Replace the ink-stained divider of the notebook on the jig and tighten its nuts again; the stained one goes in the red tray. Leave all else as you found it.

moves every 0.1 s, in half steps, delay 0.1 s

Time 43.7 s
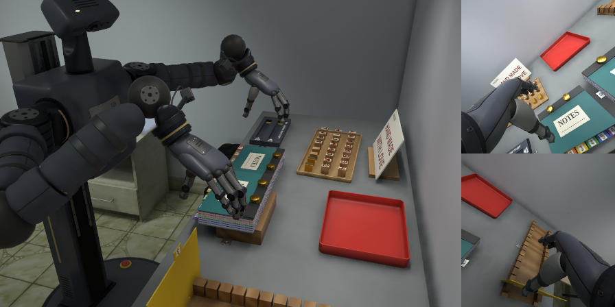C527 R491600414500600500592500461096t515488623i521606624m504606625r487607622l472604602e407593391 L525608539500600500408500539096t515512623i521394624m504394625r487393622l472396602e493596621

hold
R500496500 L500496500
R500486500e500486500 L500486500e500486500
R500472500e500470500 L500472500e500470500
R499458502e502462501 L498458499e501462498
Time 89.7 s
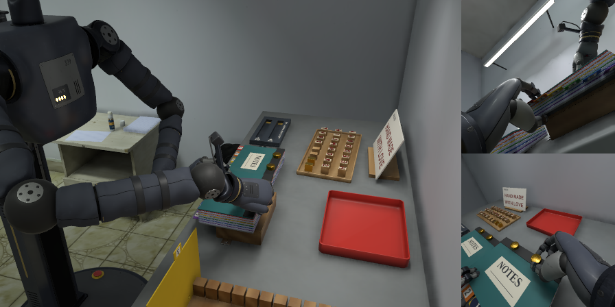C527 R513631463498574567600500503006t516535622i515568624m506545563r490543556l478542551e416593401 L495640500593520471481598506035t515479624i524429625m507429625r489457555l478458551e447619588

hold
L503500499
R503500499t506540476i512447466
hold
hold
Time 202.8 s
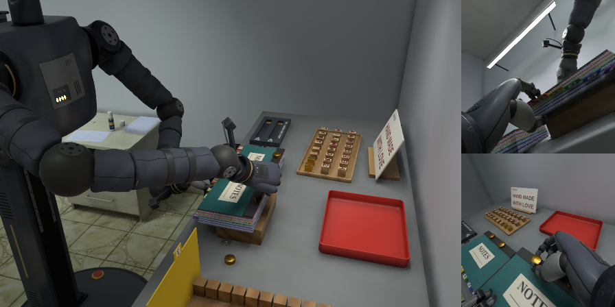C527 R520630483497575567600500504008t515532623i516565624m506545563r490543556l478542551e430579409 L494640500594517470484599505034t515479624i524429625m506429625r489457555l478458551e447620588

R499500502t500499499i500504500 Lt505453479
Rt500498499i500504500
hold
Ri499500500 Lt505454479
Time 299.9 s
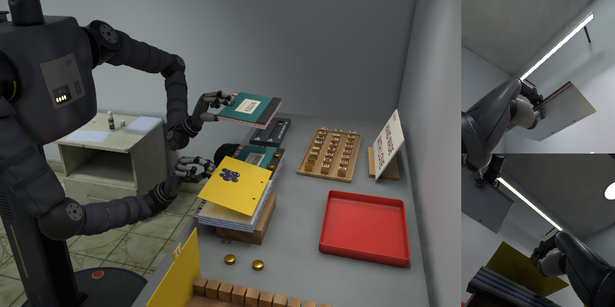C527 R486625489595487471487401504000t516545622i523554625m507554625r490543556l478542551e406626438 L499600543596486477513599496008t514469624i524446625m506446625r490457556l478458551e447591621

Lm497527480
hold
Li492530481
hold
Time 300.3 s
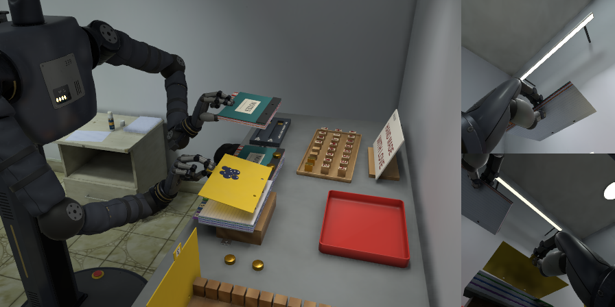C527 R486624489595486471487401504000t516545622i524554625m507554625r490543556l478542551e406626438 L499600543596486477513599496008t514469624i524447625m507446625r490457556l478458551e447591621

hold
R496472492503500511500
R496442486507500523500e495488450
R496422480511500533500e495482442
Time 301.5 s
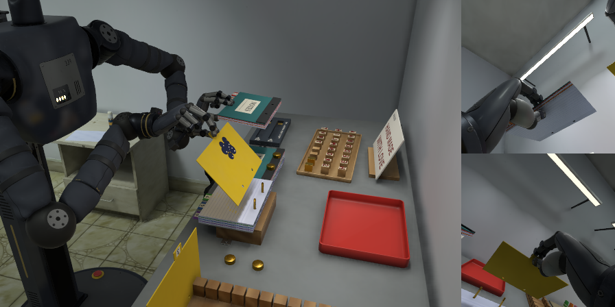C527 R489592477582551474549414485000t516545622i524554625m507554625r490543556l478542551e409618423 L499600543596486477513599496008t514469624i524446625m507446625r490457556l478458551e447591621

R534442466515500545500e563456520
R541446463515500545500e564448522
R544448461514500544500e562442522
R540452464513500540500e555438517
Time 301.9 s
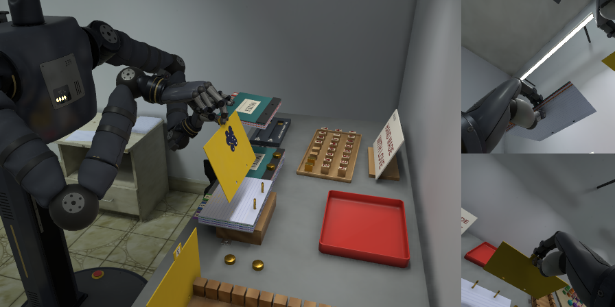C527 R496580469557580482576440475000t516545622i524554625m507554625r490543556l478542551e425606427 L499600543596486477513599496008t514469624i524446625m507446625r490457556l478458551e447591621

R534460471510500535500e547436504
R526472479507500525500e534444492
R517482484506500514500e520462489
R507490492
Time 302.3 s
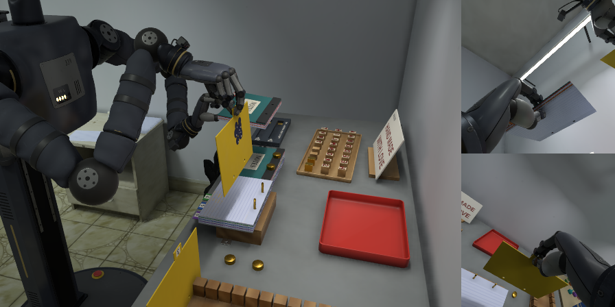C527 R502573464537592488588461472000t516545622i524554625m507554625r490543556l478542551e433594427 L499600543596486477513599496008t514469624i524446625m507446625r490457556l478458551e447591621

R501496498499500502500
Rt507542470m497473481
hold
B501500501
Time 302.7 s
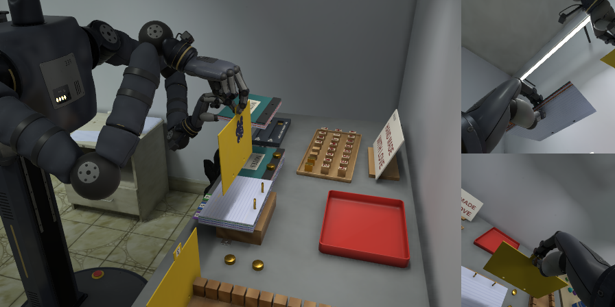C527 R503572463535593489589463472000t516544622i524554625m507554625r490543556l478542551e434593427 L499600543596486477513599496008t514469624i524446625m507446625r490457556l478458551e447591621

B504500509
B509500523
B516501540
R503500503 L503500503 B522501553
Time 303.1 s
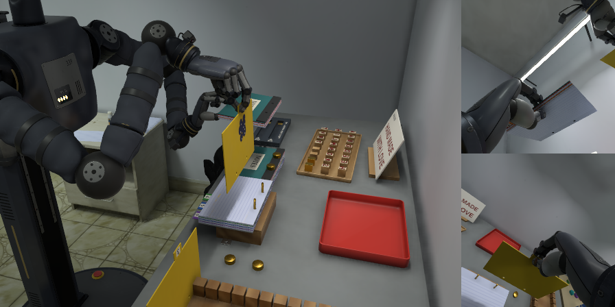C527 R506572466536593490589463475000t516544622i524554625m506554625r490543556l478542551e438593429 L499600546597486480514599496008t514469624i524446625m507446625r490457556l478458551e445591623

R505500506 L503500505 B526501561
Lt508451472 B528502566
B528502569
B527502565
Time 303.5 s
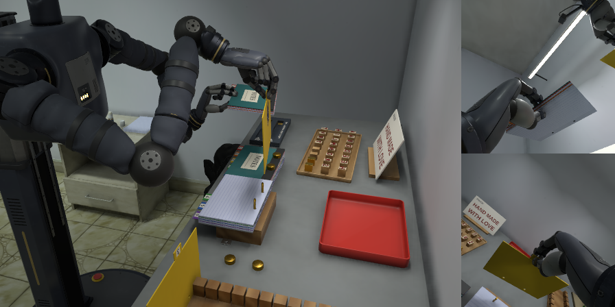C527 R525572494537593497593463494000t516544622i524554625m506554625r490543556l478542551e469593445 L502600570599486500514599499008t514469624i524446625m507446625r490457556l478458551e431591636

B524501556
B519501546
Lt509451471 B513501532
R495498494 B506500517
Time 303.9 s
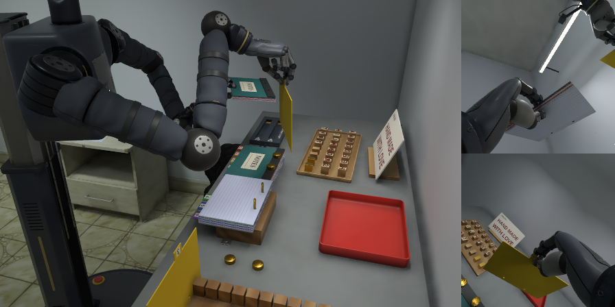C527 R535572515537593503593463507000t516544622i524554625m506554625r490543556l478542551e484593456 L501600588598486515514599501008t514469624i524447625m507446625r490457556l478458551e423590640

L497496495
R495498494 Lm497527480
hold
hold
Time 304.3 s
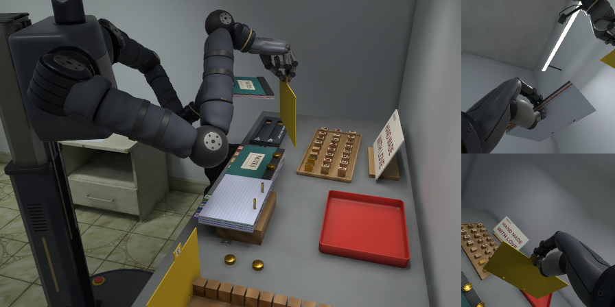C527 R536572519537593504592463510000t516544622i524554625m506554625r490543556l478542551e487593458 L500600590597486517514599501008t515469624i524447625m506446625r490457556l478458551e421591641

Rt507542471i493472483
hold
R499498497
Li492531481
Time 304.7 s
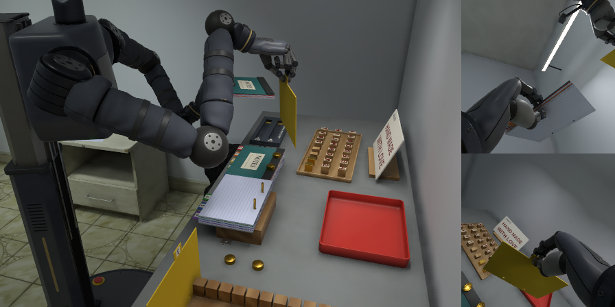C527 R536572519537593504592463510000t516544623i524554625m506554625r490543556l478542551e487593458 L500600590597486517514599501008t515469624i524446625m506446625r490457556l478458551e421591641

hold
L500500500500500500500t508451472
R512506489500502500500e504492480
R529514473500506500500e509482452
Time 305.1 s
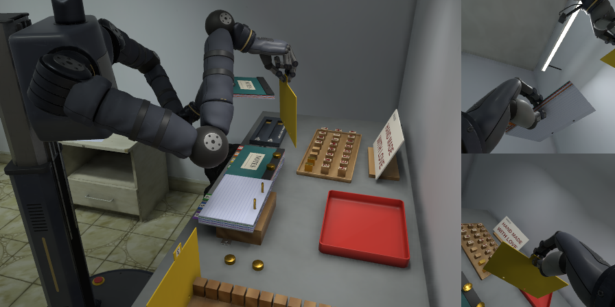C527 R537573518537593503592463510000t516544623i524554625m506554625r490543556l478542551e487593457 L500600591598487517513599501008t515469624i524447625m506446625r490457556l478458551e421591641

R547522456500510500500e508478435
R559528445500512500500e499490441
R565532439500512500500
R570536436500514500500
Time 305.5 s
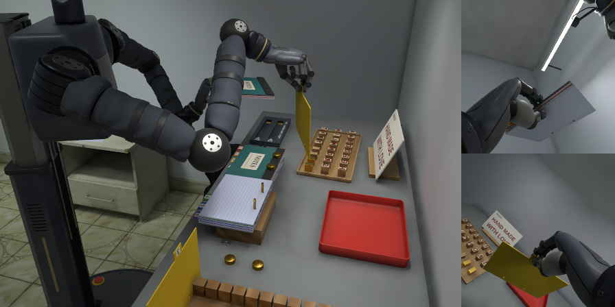C527 R549578507537593500593463502000t516544623i524554625m506554625r490543556l478542551e487590445 L500600590598487517513599501008t515469624i524447625m506446625r490457556l478458551e421591641

R573536435501514498500
R573536435501514498500e488516479
R571536432500516500500
R571536434500516500500
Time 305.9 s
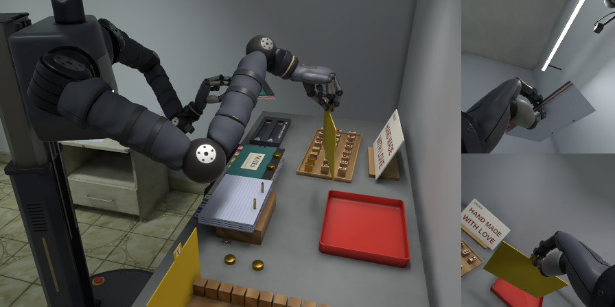C527 R565586493537593496593463492000t516544623i524554625m506554625r490543556l478542551e485593440 L500600590598487517513599501008t515469624i524447625m506446625r490457556l478458551e421591641

R571536434501516498500t507541472
R571538434501514498500
R570536432501514498500
R570534432501516498500
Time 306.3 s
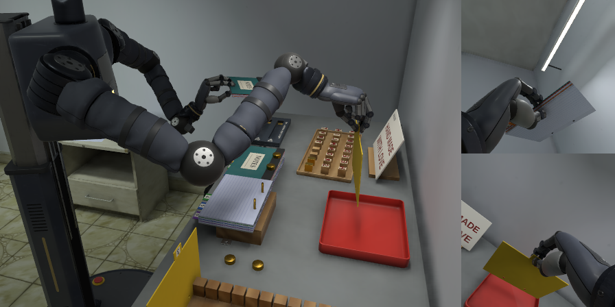C527 R579594480536593493591463483000t516544623i524554625m506554625r490543556l478542551e485593438 L500600590598487517513599501008t515469624i524447625m506446625r490457556l478458551e421591641

R563532440501514498500 Lt507451472
R553528452498512499500 Lm497527479
R539518464498508499500
R524510476501506498500
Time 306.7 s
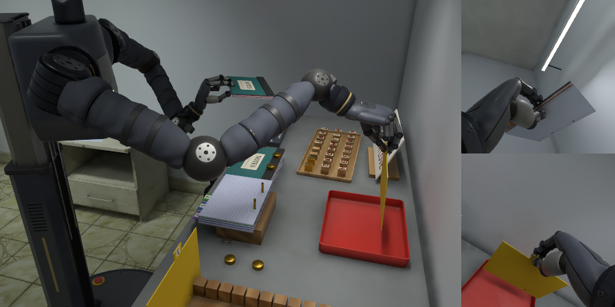C527 R592601467535593489589463474000t516544623i524554625m506554625r490543556l478542551e486590440 L500600590598487517513599501008t514470624i524447625m506446625r490457556l478458551e421591641

R512504487 Lm497527480
hold
hold
hold
hold
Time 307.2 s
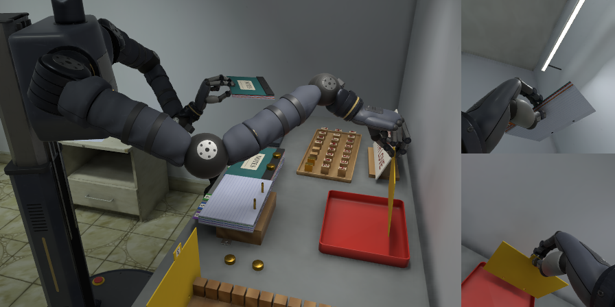C527 R594602466536593489588463472000t516544623i524554625m506554625r490543556l478542551e487589440 L500600590598487517513599501008t514470624i524447625m506446625r490457556l478458551e421591641

R502518501497498495500
R505536504495498490500
R508548502493498487500e487524494 Lt508450471
R508548502492498485500 Li492531480
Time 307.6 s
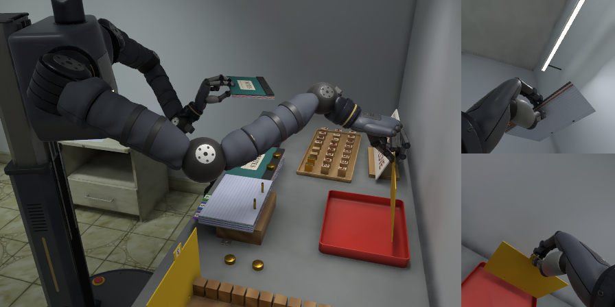C527 R595608466541590486586456475000t516544623i524554625m506554625r490543556l478542551e485593440 L500600590598487517513599501008t514470624i524447625m506446625r490457556l478458551e421591641

R506542500495498490500
R508532500497498495500
R509524499
R507522498
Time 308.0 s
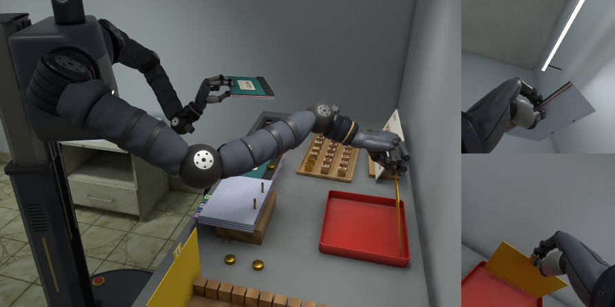C527 R597616466546587484584452477000t516544623i524554625m506554625r490543556l478542551e484596440 L500600590598487517513599501008t514470624i524447625m506446625r490457556l478458551e421591641

R505516497
R503512497t504532482i494478488m498479487
Rt501512495i498492497m499492496
Rt500499500i500501500m500501500
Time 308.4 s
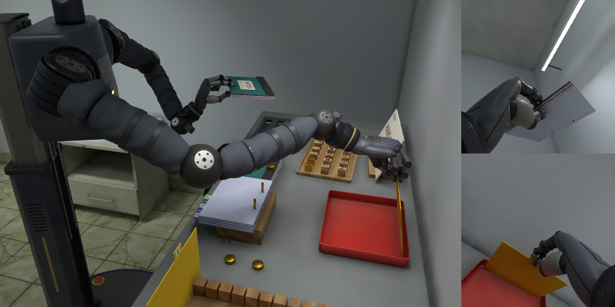C527 R598619466546587484584452477000t516544623i524554625m506554625r490543556l478542551e484596441 L500600590598487517513599501008t514470624i524447625m506446625r490457556l478458551e421591641

Rt500498500i499502500m500502500
Rt500498500i500503500m500503500
Rt500498500i500502500
Ri500502500
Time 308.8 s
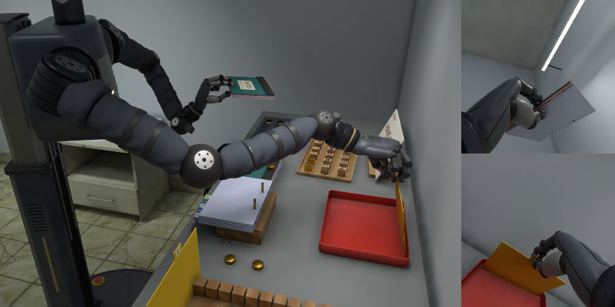C527 R598618466546587484584452477002t516540623i524557625m506557626r490543556l478542551e484596441 L500600590598487517513599501008t514470624i524447625m506446625r490457556l478458551e421591641

Ri500501500
Rt500496500i500503499m500504499r500498502l500499502
Rt500495501i500503500r500497504l500499503
Rt500494501r500498506l501498506
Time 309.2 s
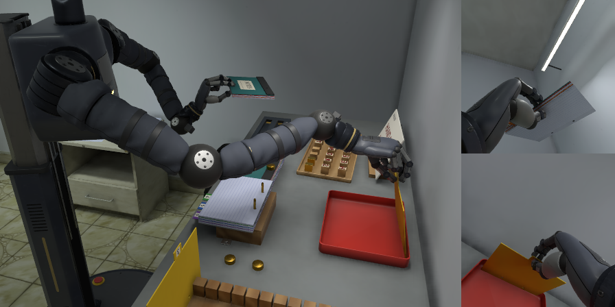C527 R598618466546587484584452477008t515537623i524560625m506560625r490541558l478541553e484596441 L500600590598487517513599501008t514470624i524447625m506446625r490457556l478458551e421591641

Rl501499503
R497500501t500496500i500502500m500502500r500500503l501498504
R486502504501500503500r500500502l501499503
R472506508503500505500t500496500i500503500m500503500r500500502
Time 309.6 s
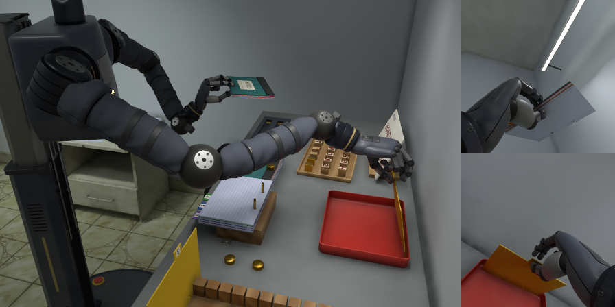C527 R598619466546588484584452477014t515533624i524562625m506562625r490540562l479539557e484596441 L500600590598487517513599501008t514470624i524447625m506446625r490457556l478458551e421591641

R466510508502500507500r500500502l500500502
R465516510502500507500t500496500i500504500m500504500r500500502
R467522511504502508500r500500502
R467526511504502508500t500496500i500504500m500504500
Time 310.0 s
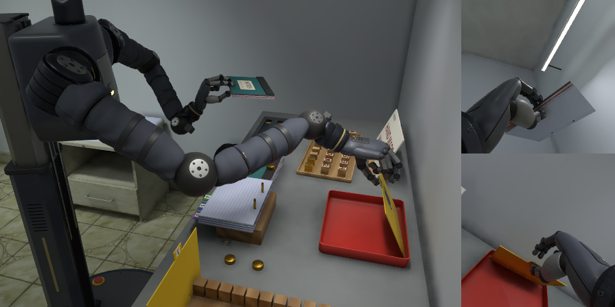C527 R591621468542590486587456476022t515529624i524565625m506566625r490540565l479539559e481600439 L500600590598487517513599501008t514470624i524447625m506446625r490457556l478458551e421591641

R468528509502500507500
R470530508502500507500t500496500i500503500m500503500
R472532508502500507500e488512492
R472534508504500508500t500496500i500504500m500503500
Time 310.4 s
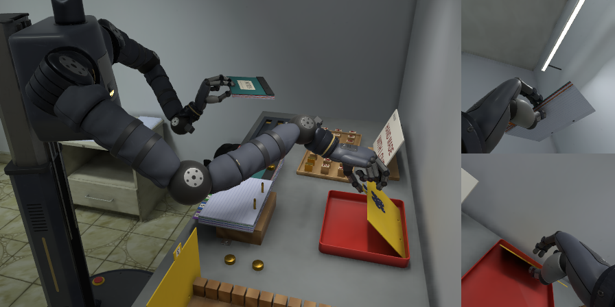C527 R584628470537592488589461474029t515525624i524569625m506569625r490540566l479539560e478604438 L500600590598487517513599501008t514470624i524447625m506446625r490457556l478458551e421591641

R475536507504502508500i500503500
R477540507502502507500t500496500i500504500m500504500
R481540507502500507500
R484542505504500508500t500497500i500503500m500504500
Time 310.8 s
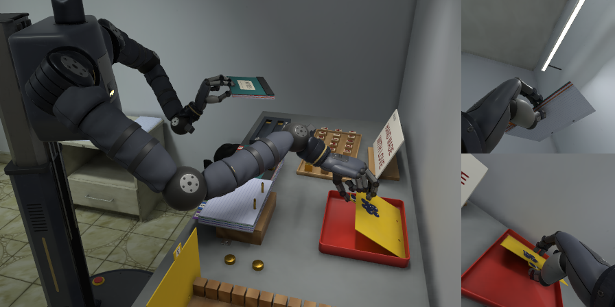C527 R578637472531594489590467473038t515520624i524574625m506573625r490540566l479539560e474608437 L500600590598487517513599501008t514470624i524447625m506446625r490457556l478458551e421591641

R487542502505500506500
R491540501503500505500t500497500i500503500m500504500
R494538500502500507500i500503500
R496530501502500507500
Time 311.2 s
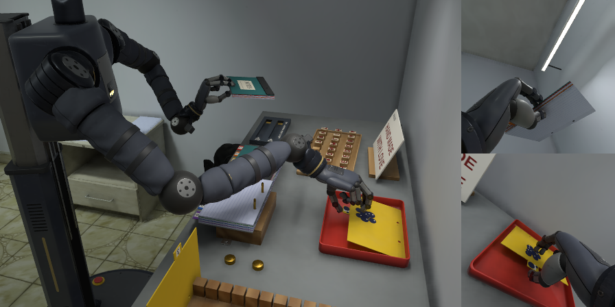C527 R576645473527596491592471472044t515517624i524576625m506577625r490540566l479539560e473610438 L500600590598487517513599501008t514470624i524447625m506446625r490457556l478458551e421591641

R493516502
R488504505
R486498504
R487498502
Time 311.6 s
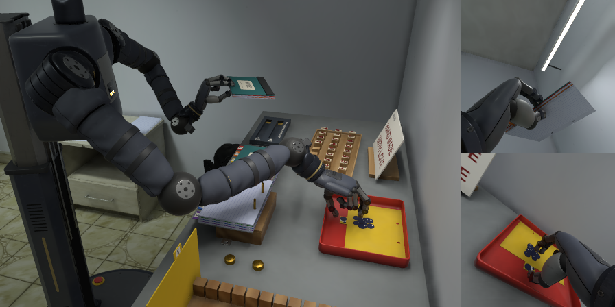C527 R574648473525597492592474472046t515517624i524578625m506578625r490540566l479539560e472612438 L500600590598487517513599501008t514470624i524447625m506446625r490457556l478458551e421591641

R491498501
hold
Lm497527479
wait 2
R500478500e508490494
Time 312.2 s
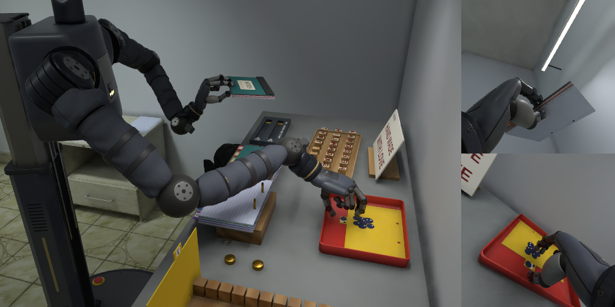C527 R573648474525597492592474472046t515517624i524578625m506578625r490540566l479539560e471612438 L500600590598487517513599501008t514470624i524447625m506446625r490457556l478458551e421591641

R500456500e512484489
R496434501501496503500
R489422503503492505500
R484408503502488507500
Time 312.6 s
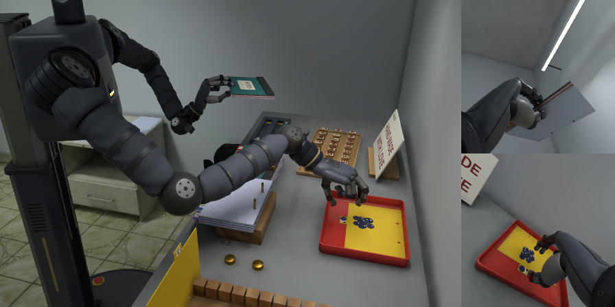C527 R572636474524597494593475474046t515516624i524578625m506578625r490540566l479539560e473608435 L500600590598487517513599501008t514470624i524447625m506446625r490457556l478458551e421591641

R477406505501486509500
R472408514501480509500
R466416523499472510500t500499500
R460430536498462512500e514468481
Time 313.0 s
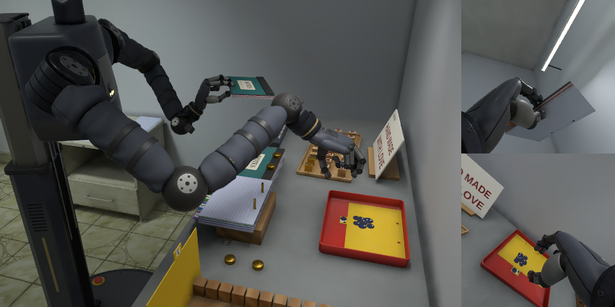C527 R566616477518598497598482489046t515516624i524578625m506578625r490540566l479539560e476603431 L500600590598487517513599501008t514470624i524447625m506446625r490457556l478458551e421591641

R455444545498456512500t500498500i500501500m500501500
R448456553498450512500
R442464559498444512500t500498500i500502500
R435470559496442511500m500501500
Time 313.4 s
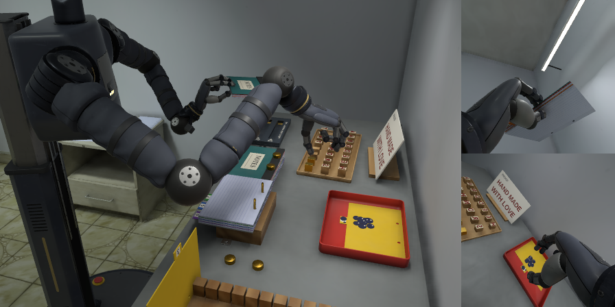C527 R555606489510600500596490526049t515515624i524579625m506579625r490540566l479539560e479598429 L500600590598487517513599501008t514470624i524447625m506446625r490457556l478458551e421591641

R433470554496444511500
R438474545498450512500 Li492532479
R447478536499458510500
R461484524500470506500
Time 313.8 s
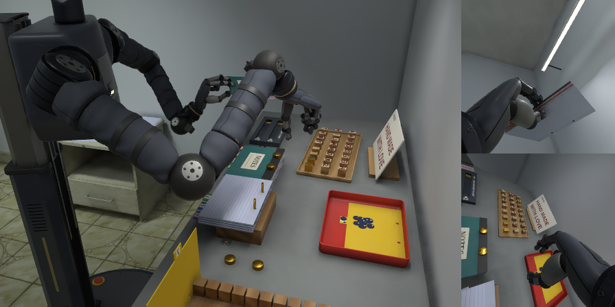C527 R541601499502600500581498559051t515514624i524580625m506580625r490540566l479539560e481595429 L500600590598487517513599501008t514470624i524447625m506446625r490457556l478458551e421591641

R474490515501482504500
R487496507499492504500
R495498503
R500500500500500500500
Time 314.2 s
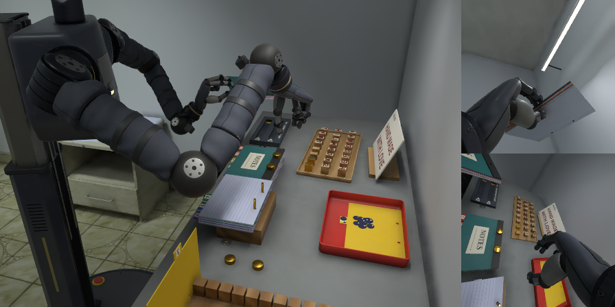C527 R538599501500600500575500566051t515514624i524580625m506580625r490540566l479539560e481594430 L500600590598487517513599501008t514470624i524447625m506446625r490457556l478458551e421591641

hold
B500500499
B497500491
B491500477
R497498497 B484501460
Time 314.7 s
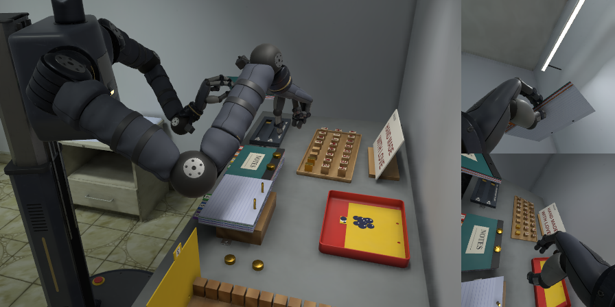C527 R537600499500600500576500565051t515514624i524580625m506580625r490540566l479539560e477594428 L501600589598487516513599501008t514470624i524447625m506447625r490457556l478458551e423591640

R494496494 L495494494 B479501446
B475501436
R497498497 L499496496 B473502431
B473502428
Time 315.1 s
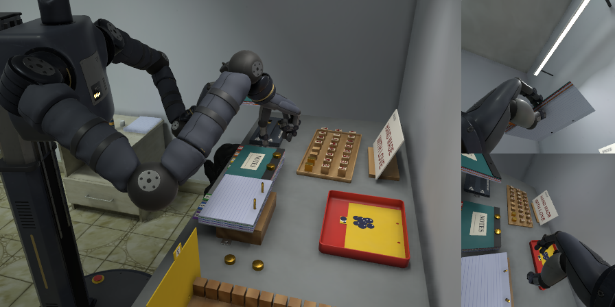C527 R523599474500600500586500551051t515514624i524580625m506580625r490540566l479539560e451594413 L502600569599487500513599499008t514470624i524447625m506447625r490457556l478458551e435591632

B474502432
B476502440
B481501451
L499500504m497527480 B486501466
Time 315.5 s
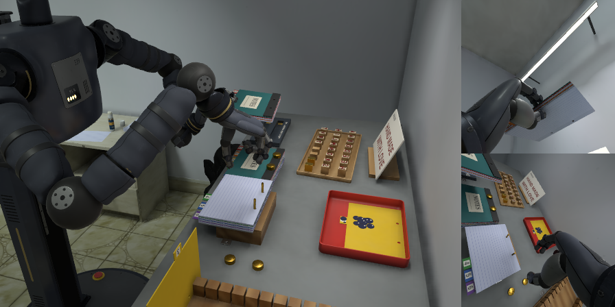C527 R502599449500600500594500533051t515514624i524580625m506580625r490540566l479539560e421595404 L501600546597486480513599496008t514470624i524447625m506447625r490457556l478458551e447591622

R503502503 B492500482
R505502504
L501500503
hold
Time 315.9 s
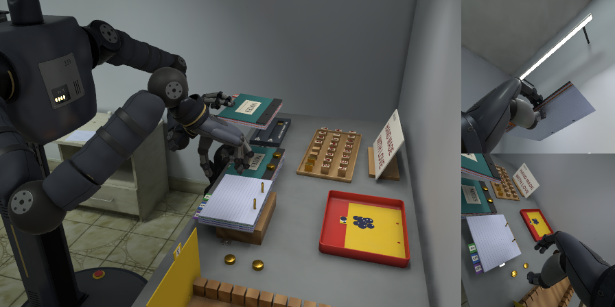C527 R496599444500600500596500529051t515514624i524580625m506580625r490540566l479539560e416595403 L499600541596486476513599495008t514470624i524447625m506447625r490457556l478458551e448591620

hold
hold
L498498499500500500500
L500500500
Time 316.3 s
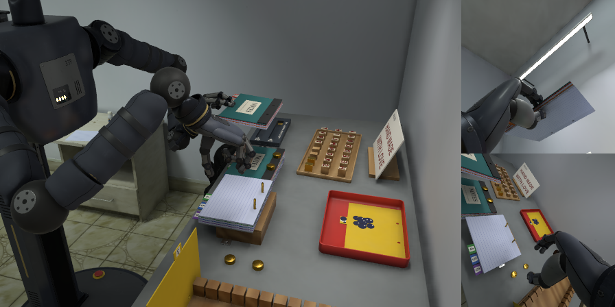C527 R497599444500600500596500529051t515514624i524580625m506580625r490540566l479539560e416594403 L499600541596487476513599496008t514470624i524447625m506447625r490457556l478458551e448591620

hold
hold
hold
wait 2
R488502477501508498500t500501500i500499500m500499500
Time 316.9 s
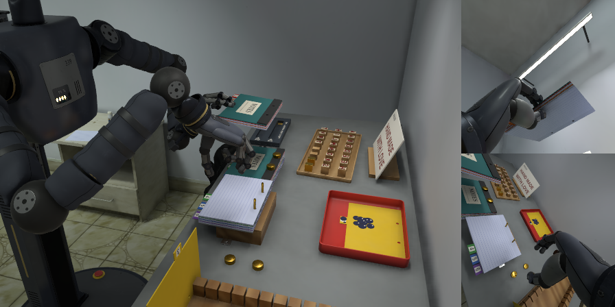C527 R497599444500600500596500529051t515514624i524580625m506580625r490540566l479539560e416594403 L500600541596487476512599496008t514470624i524447625m506447625r490457556l478458551e448591620

R474504454500518494500t500503500i500497500m500497500
R464508434500526492500t501511499i499495499m500495499r500500499l500500499
R459508422500530492500t500503500i500497500m500497500r500499500l501500500
R455510415500534492500t501508500i499496500m500496500r500500499
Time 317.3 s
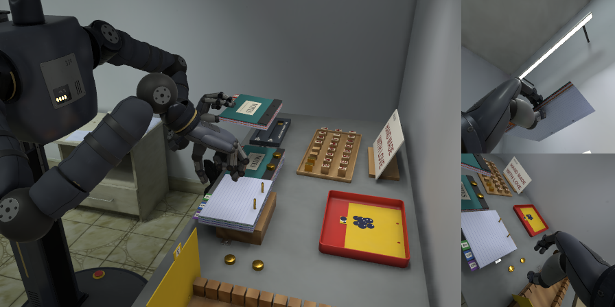C527 R493600436504600500598496518045t515517624i524577625m506577625r490540566l479539559e409597398 L500600541596487476512599496008t514470624i524447625m506447625r490457556l478458551e448591620

R454510412499536489500t501521496i499488499m500489498r500500498l500500498
R453510410499536489500t500500501i500498500m500498500r500500501l500500501
R454510412499536489500t501513497i500492499m500492499r500500499l500500499
R459508422500532492500t499492502i501501501m500501502r500500502l500500501
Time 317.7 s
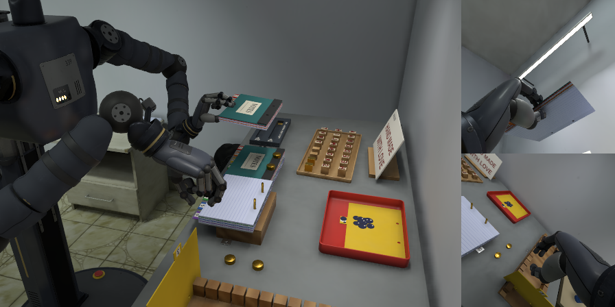C527 R483602417511599498599489492021t516532622i523568625m506569624r490540565l479539558e392599390 L500600541596487476512599496008t514470624i524447625m506447625r490457556l478458551e448591620

R467508437500526494500m500499501
R476504455499518496500r500500501l500500501
R484504472499512497500
R492502485
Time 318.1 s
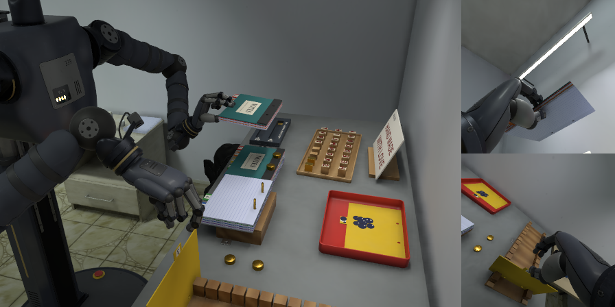C527 R476604402516599495594483471029t515525624i524569625m506569625r490540566l479539559e378600386 L500600541596487476512599496008t514470624i524447625m506447625r490457556l478458551e448591620

hold
hold
hold
hold
R496516501500500494500t500502500i500499500
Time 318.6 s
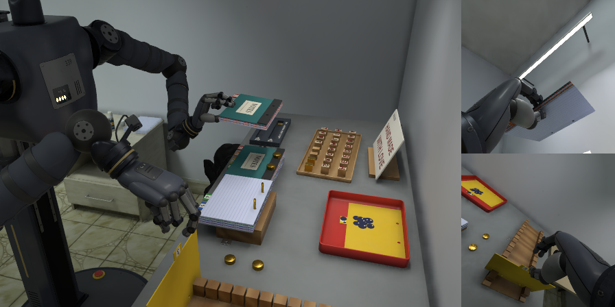C527 R475604401516599494594483470029t515525624i524569625m506569625r490540566l479539560e378600386 L500600541596487476512599496008t514470624i524447625m506447625r490457556l478458551e448591620

R494534500499498489500t501509498i499496499m500497499r500500499l500500499
R492544498497498489500t500504500i500496500m500497500r500501500l501500500
R494542498497498489500t501510498i499495499m500495499r500500499l500500499
R496536499498498493500t502524491i499488496m499488495r500500497l500500498
